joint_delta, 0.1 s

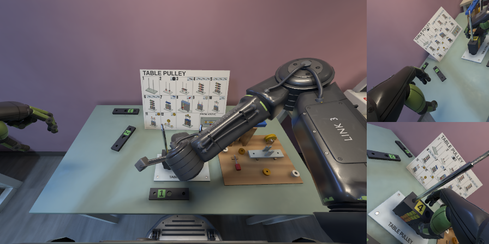R joints 98 9 -111 130 49 -93 117, 347 12 123, 8 -9 -99, 99 14 7, 53, tips 15 13 124, 24 81 125, 7 81 125, -10 40 63, -22 40 58. L joints 103 108 -78 126 105 -75 -5, 312 394 278, 0 0 -100, -90 43 0, 53, tips 15 -13 124, 24 -81 125, 7 -81 125, -10 -40 66, -21 -39 59. Torso joints 337. Base. Head 0 49. Camera 99 3 583, 66 0 -75, 0 -100 0

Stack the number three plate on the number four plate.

R500500500500500500500499t500499500i500500500m500501500r500500502l500500501 L500500500500500500500499t500500500i500500500r500500499l500500500 B500500500
